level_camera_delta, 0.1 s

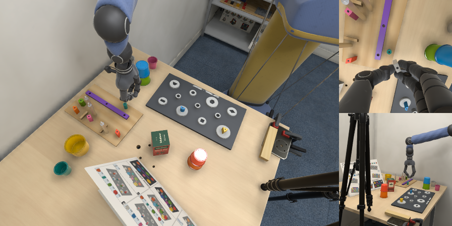R -123 665 465, 1 100 8, 37 -8 93, 0, tips 0 -11 176, 15 15 178, -15 7 177. Base. Camera 783, 6 87 49, 100 -7 0

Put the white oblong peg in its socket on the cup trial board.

R560511512500526498501t500509496i500489495m500497499 B500500500
